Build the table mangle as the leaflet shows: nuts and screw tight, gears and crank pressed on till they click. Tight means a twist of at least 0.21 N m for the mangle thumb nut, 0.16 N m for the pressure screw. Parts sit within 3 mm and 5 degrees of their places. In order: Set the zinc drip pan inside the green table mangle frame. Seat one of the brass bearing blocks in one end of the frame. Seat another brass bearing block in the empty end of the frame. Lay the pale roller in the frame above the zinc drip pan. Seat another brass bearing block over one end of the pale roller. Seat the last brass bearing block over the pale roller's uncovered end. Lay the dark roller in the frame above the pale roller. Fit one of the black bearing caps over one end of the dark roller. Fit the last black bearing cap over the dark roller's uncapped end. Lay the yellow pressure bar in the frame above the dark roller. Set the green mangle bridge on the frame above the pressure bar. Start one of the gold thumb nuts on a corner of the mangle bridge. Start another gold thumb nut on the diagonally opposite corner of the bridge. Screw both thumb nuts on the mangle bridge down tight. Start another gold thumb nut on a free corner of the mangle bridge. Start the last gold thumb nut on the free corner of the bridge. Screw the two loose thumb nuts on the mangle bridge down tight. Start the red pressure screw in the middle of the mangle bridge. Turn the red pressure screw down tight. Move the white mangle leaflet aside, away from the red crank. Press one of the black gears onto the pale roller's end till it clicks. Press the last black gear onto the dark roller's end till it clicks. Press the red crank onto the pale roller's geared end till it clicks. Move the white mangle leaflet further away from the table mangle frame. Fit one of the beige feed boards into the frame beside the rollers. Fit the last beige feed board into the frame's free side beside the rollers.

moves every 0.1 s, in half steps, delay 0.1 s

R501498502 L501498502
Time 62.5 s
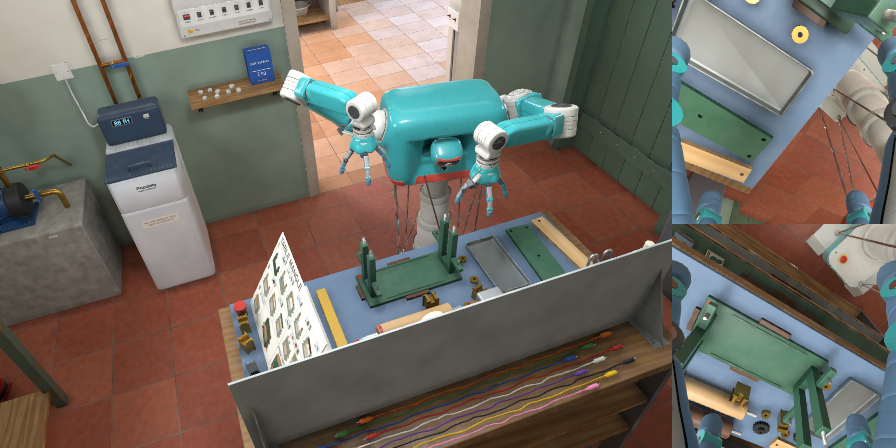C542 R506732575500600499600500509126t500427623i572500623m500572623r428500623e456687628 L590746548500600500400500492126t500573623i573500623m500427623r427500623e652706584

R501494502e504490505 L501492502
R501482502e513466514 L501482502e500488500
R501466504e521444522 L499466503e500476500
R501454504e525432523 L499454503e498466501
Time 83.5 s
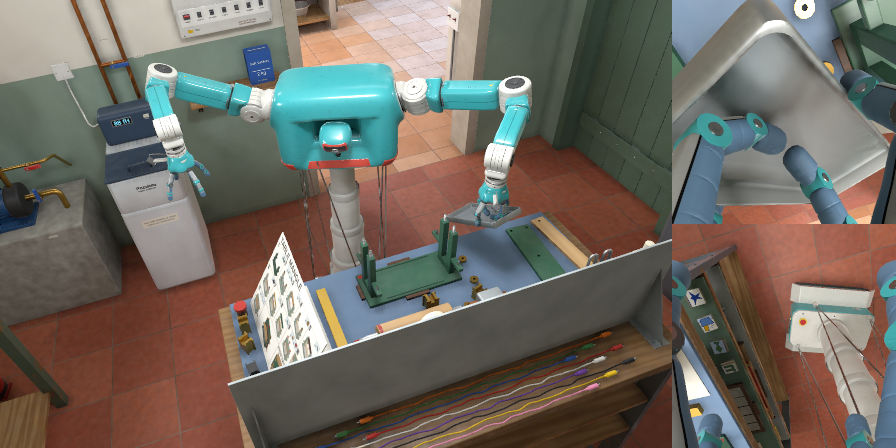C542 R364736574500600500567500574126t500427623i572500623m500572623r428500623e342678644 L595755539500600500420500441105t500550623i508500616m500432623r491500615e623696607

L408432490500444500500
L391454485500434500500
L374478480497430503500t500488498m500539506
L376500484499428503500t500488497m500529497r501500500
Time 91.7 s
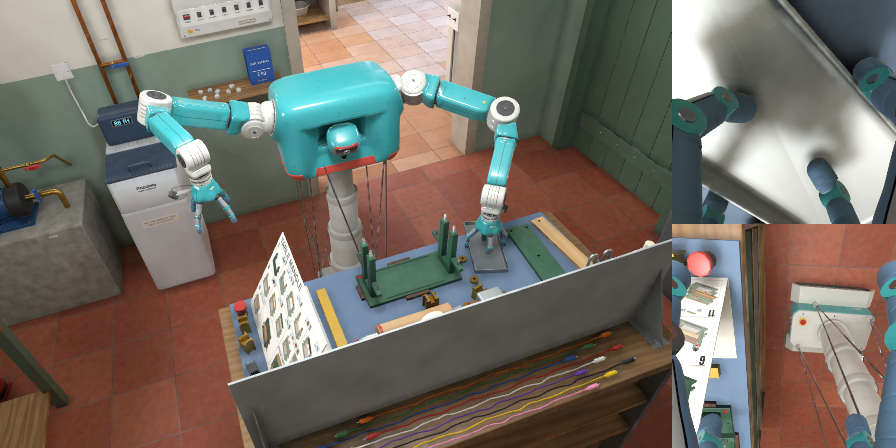C542 R391736537500600500542500591126t500427623i572500623m500572623r428500623e349678597 L604811562500600500600500497107t500558623i530500623m500438623r469500623e621722623

Lt500484500i478500491m500537499r522500491
Lt500483500i483500493m500535499r517500493
Lt500478499i488500496m500536498r512500496
Li495500499m500533498r505500499
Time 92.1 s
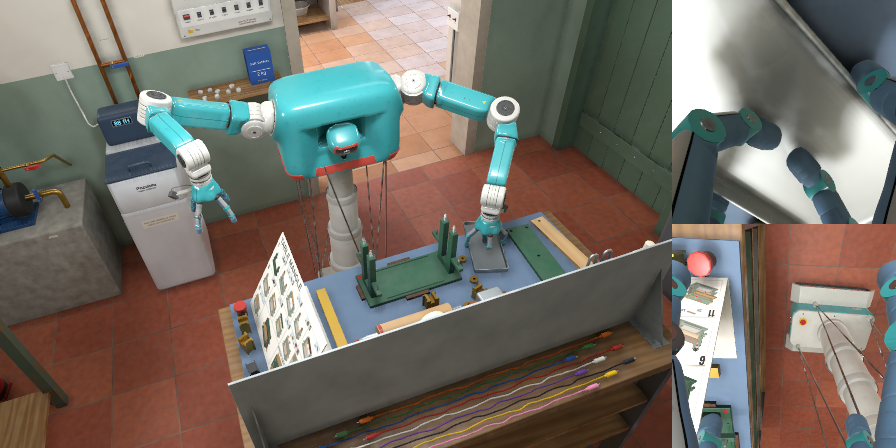C542 R391736537500600500542500591126t500427623i572500623m500572623r428500623e349678597 L603811562500600500600500497104t500557623i510500615m500439623r490500615e622722624

hold
hold
L500472500
L500444500499502498500
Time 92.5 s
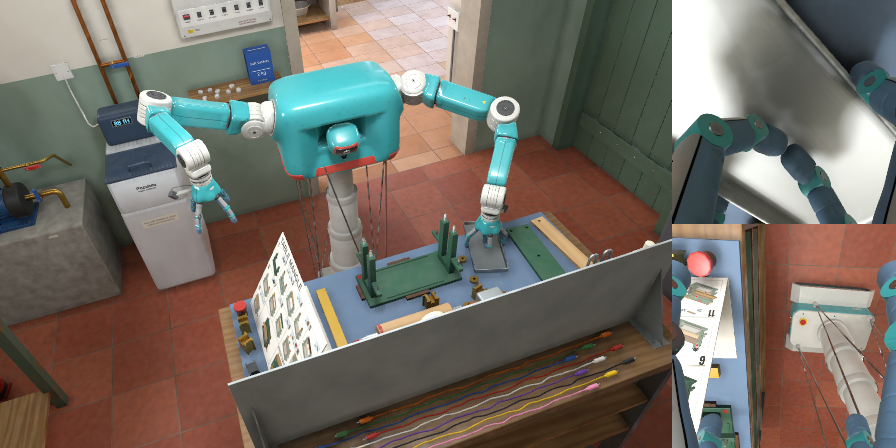C542 R391736537500600500542500591126t500427623i572500623m500572623r428500623e349678597 L603811562500600500600500497104t500556623i507500615m500439623r493500615e622722624

L498414501499504498500
L498394501500506500500
L498384501500508500500
L499382503500510500500
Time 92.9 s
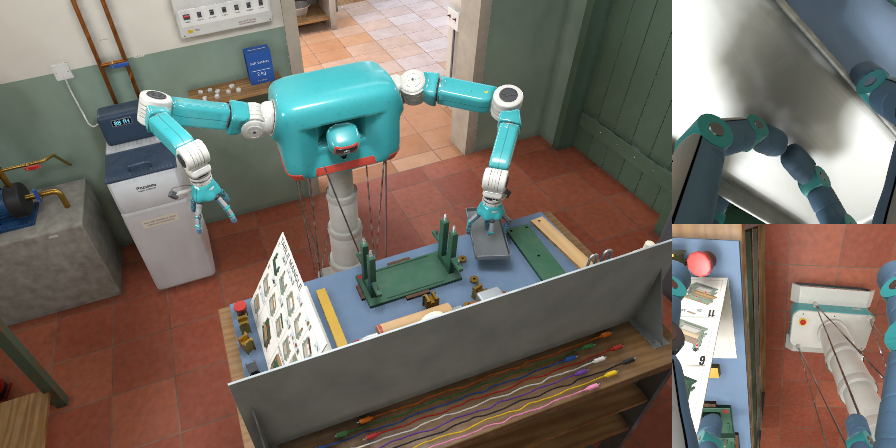C542 R391736537500600500542500591126t500427623i572500623m500572623r428500623e349678597 L604792562501600500600499494104t500556623i507500615m500439623r493500615e624714626

L499380503501510502500
L498382501501510502500
L490384495500514500500
L475388490500518500500
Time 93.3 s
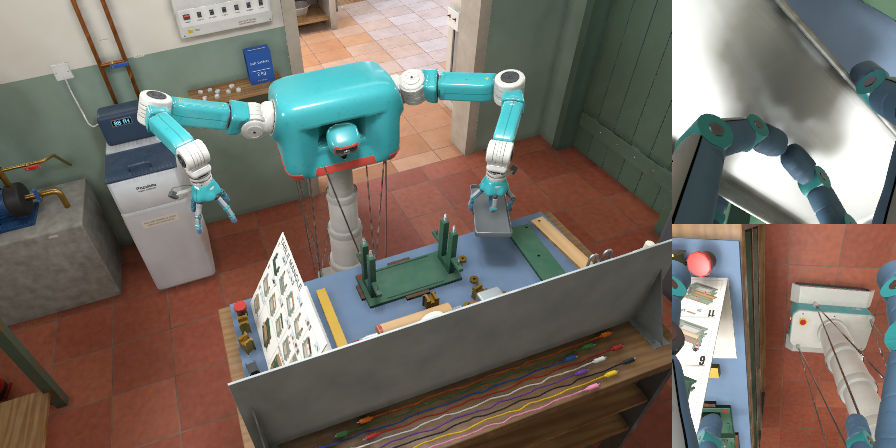C542 R391736537500600500542500591126t500427623i572500623m500572623r428500623e349678597 L603767562500600500599500486104t500556623i507500615m500439623r493500615e625702630

L451402481500528500500e484460472
L428424470500536500500
L410450461500542500500
L400474457500546500500
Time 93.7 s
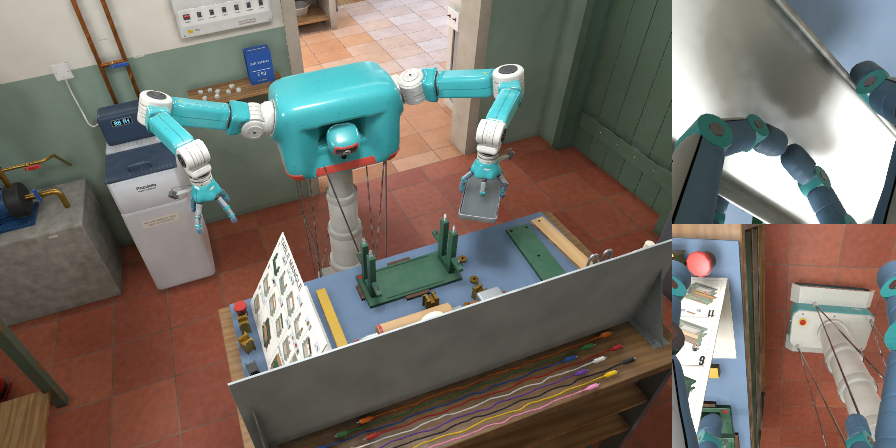C542 R391736537500600500542500591126t500427623i572500623m500572623r428500623e349678597 L591748557500600499593499464104t500556623i507500615m500439623r493500615e622694625

L395488454500546500500
L393494455500544500500
L393496455500544500500
L393498455500546500500
